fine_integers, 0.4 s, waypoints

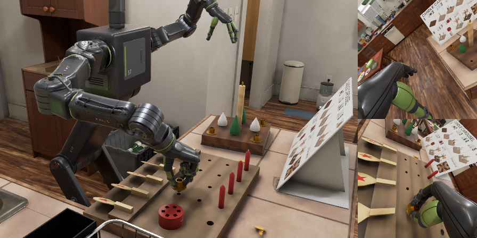R 499 -448 70, 0 0 -100, 55 84 0, 11, tips 15 32 124, 24 57 125, 6 59 125, -10 40 58, -22 40 53. L 340 339 321, 0 0 -100, -100 0 0, 96, tips 15 12 123, 21 -106 124, 4 -106 125, -13 -107 122, -28 -104 102. Base. Camera 813 -1186 563, -37 85 -37, 91 41 3
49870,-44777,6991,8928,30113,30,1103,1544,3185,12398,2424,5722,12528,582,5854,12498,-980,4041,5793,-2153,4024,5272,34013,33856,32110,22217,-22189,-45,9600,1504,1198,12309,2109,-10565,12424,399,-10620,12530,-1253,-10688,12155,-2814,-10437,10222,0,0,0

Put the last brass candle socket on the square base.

49415,-38845,9880,9113,30074,28,0,1594,4538,11950,2211,5020,12239,576,5220,12216,-985,4126,5673,-2158,4150,5120,34020,33870,32107,22209,-22182,-27,9600,1504,1198,12309,2109,-10565,12424,399,-10619,12530,-1253,-10688,12155,-2814,-10437,10222,3,1,1
